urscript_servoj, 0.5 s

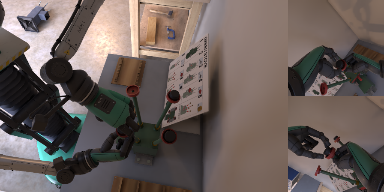R joints 19 5 -34 63 143 -38 -36, 493 112 346, -9 98 18, 99 7 9, 0, tips 17 48 121, 25 53 125, 5 44 122, -10 43 56, -22 42 51. L joints 93 34 -106 112 41 -82 88, 494 91 404, 12 17 -98, -99 -7 -14, 31, tips 15 -24 124, 24 -70 125, 6 -70 125, -10 -41 66, -21 -39 59. Torso joints 450. Base. Camera 633 -29 883, -26 42 -87, 84 55 2
servoj([0.3308, 0.0819, -0.5884, 1.1043, 2.4977, -0.6655, -0.6348]) # right
rq_move(255) # right
set_thumb([0.017, 0.048, 0.121]) # right
set_index([0.025, 0.053, 0.125]) # right
set_middle([0.005, 0.044, 0.122]) # right
set_ring([-0.010, 0.043, 0.056]) # right
set_little([-0.022, 0.042, 0.051]) # right
servoj([1.6312, 0.5992, -1.8476, 1.9478, 0.7192, -1.4257, 1.5363]) # left
rq_move(172) # left
set_thumb([0.015, -0.024, 0.124]) # left
set_index([0.024, -0.070, 0.125]) # left
set_middle([0.006, -0.070, 0.125]) # left
set_ring([-0.010, -0.041, 0.066]) # left
set_little([-0.021, -0.039, 0.059]) # left
set_torso([0.450])
set_base([0.000, 0.000, 0.0000])

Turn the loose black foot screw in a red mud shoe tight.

servoj([0.3229, 0.1118, -0.5714, 1.1129, 2.5070, -0.6721, -0.6233]) # right
set_thumb([0.022, 0.081, 0.100]) # right
set_index([0.018, 0.032, 0.114]) # right
set_middle([0.004, 0.031, 0.112]) # right
set_ring([-0.010, 0.044, 0.055]) # right
set_little([-0.021, 0.041, 0.052]) # right
servoj([1.5427, 0.3322, -1.7785, 1.6971, 0.8001, -1.8870, 2.0433]) # left
rq_move(171) # left
set_middle([0.006, -0.071, 0.125]) # left
set_little([-0.021, -0.039, 0.060]) # left
set_torso([0.448])
set_base([0.000, 0.000, 0.0002])
